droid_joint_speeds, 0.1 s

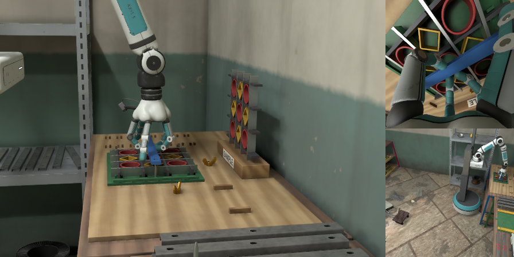R joints -9 43 114 3 22 6, 524 77 63, 2 2 -100, 100 0 2, 23, tips 0 -22 133, 112 -36 129, 11 15 133, -11 15 133, -111 -36 129. Torso joints 791. Base. Camera 396 -1246 414, 18 96 -21, 98 -18 1

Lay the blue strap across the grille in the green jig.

[0.00, 0.09, -0.03, 0.01, -0.05, -0.01, 0.95, 0.000, 0.000, 0.000, 0.000, 0.000, 0.000, 0.000, 0.000, 0.000, 0.000, 0.000, 0.000, 0.000, 0.000, 0.000, 0.000, 0.000, 0.000, 0.00]
